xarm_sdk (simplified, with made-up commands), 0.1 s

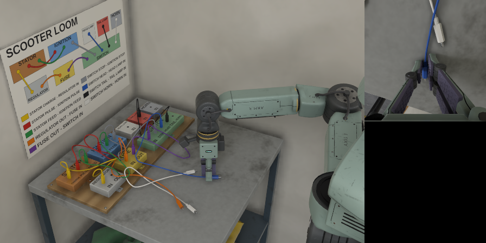R 655 -123 18, -3 -2 -100, 62 -78 0, 11. Base. Camera 67 708 892, 53 -64 -56, -77 -64 -1
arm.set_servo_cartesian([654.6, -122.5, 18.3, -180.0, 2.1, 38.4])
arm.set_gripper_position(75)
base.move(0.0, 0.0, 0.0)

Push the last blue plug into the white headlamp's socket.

arm.set_gripper_position(0)
base.move(-0.1, 0.0, 0.0)
